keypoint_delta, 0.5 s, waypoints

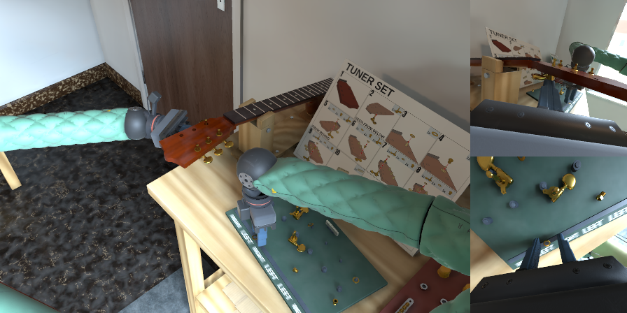R 49 869 602, 4 100 -8, 24 -9 -97, 34. L -86 746 818, 90 -17 -40, -41 0 -91, 0. Base. Camera 1719, -1 71 70, 100 1 0

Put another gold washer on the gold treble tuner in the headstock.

R498499495538497503446505522 L501499500499496500499496500 B500500500
